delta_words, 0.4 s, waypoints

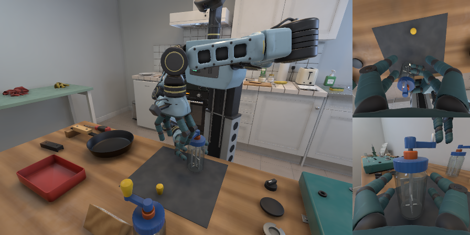R 71 335 511, 42 0 -91, -91 0 -42, 75, tips 19 -45 131, 19 45 131, -19 45 131, -19 -45 131. L -2 241 432, 1 100 1, -80 0 61, 54, tips 18 35 131, 19 -35 131, -19 -35 131, -19 35 131. Base. Camera 410, 0 37 93, 100 -1 0

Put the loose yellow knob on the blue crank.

R away 1 tipaway 0 open 1t500499500i500501500m500500500r500500500 L left 36 down 86 near 34 tipnear 1 ccw 1 tipleft 1 open 1t500500500m500500499r500500499 B500500500
